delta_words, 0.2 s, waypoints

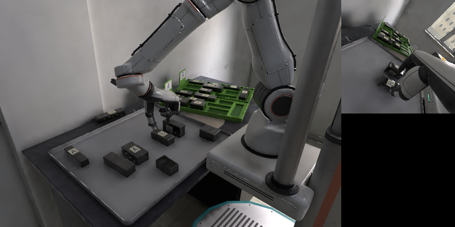R -38 480 841, 7 99 8, 66 -11 75, 34, tips 21 28 177, 21 104 178, 9 62 105, -14 57 94, -31 56 84. Camera 573, 0 46 89, 100 0 0

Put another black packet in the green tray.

R right 1 down 16 tipaway 0 close 11t500503500i500498500m499500501r500501500l501500500
